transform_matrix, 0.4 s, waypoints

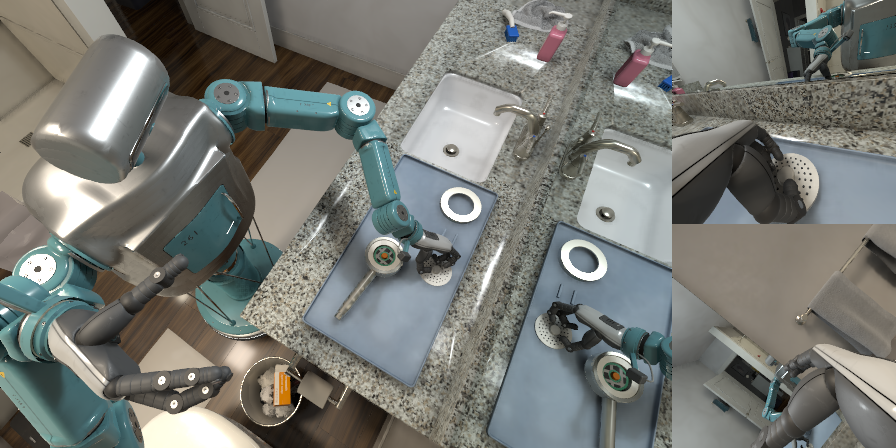R 464 -141 554, 51 86 9, 86 -51 -2, 96, tips 15 -12 123, 21 106 124, 4 106 125. L 675 254 19, 38 -30 -87, -69 -72 -5, 19, tips 17 -23 106, 17 -70 108, 6 -43 74. Base. Camera 620 -113 879, -26 36 -90, 84 54 -3
right matrix: -0.030 0.859 0.510 0.464 -0.087 -0.511 0.855 -0.141 0.996 -0.019 0.089 0.554; gripper: 0.096; thumb: 0.015 -0.012 0.123; index: 0.021 0.106 0.124; middle: 0.004 0.106 0.125
left matrix: 0.616 -0.689 0.380 0.675 -0.623 -0.723 -0.301 0.254 0.482 -0.052 -0.875 0.019; gripper: 0.019; thumb: 0.017 -0.023 0.106; index: 0.017 -0.070 0.108; middle: 0.006 -0.043 0.074
base: 0.000 0.000 0.000

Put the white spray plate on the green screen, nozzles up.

right matrix: -0.030 0.859 0.510 0.464 -0.086 -0.511 0.855 -0.141 0.996 -0.019 0.089 0.554
left matrix: 0.617 -0.689 0.380 0.675 -0.622 -0.723 -0.301 0.254 0.482 -0.051 -0.875 0.011; index: 0.017 -0.070 0.107; middle: 0.007 -0.044 0.074
